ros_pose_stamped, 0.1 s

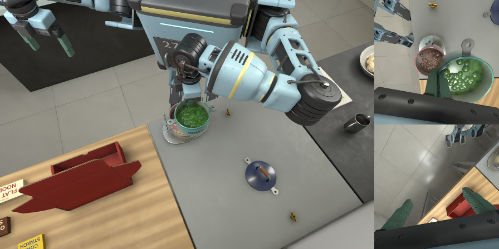R 310 -379 340, 0 0 -100, 0 100 0, 110. L 315 54 217, 0 0 -100, 92 39 0, 3. Base. Camera 719 149 817, -46 -12 -88, -24 97 -1
right_pose: {position: {x: 0.3099, y: -0.3792, z: 0.3397}, orientation: {x: -0.001, y: 1.000, z: 0.002, w: 0.002}}
right_gripper: {position: 0.1100}
left_pose: {position: {x: 0.3149, y: 0.0538, z: 0.2170}, orientation: {x: -0.554, y: -0.833, z: 0.000, w: 0.002}}
left_gripper: {position: 0.0028}
base: {forward: 0.0000, left: 0.0000, turn_left: 0.000}

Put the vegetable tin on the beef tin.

right_pose: {position: {x: 0.3096, y: -0.3796, z: 0.3394}, orientation: {x: -0.001, y: 1.000, z: 0.002, w: 0.002}}
left_pose: {position: {x: 0.2758, y: 0.0251, z: 0.2322}, orientation: {x: -0.556, y: -0.831, z: 0.000, w: 0.002}}
left_gripper: {position: 0.0000}
base: {forward: 0.0000, left: -0.0001, turn_left: 0.000}
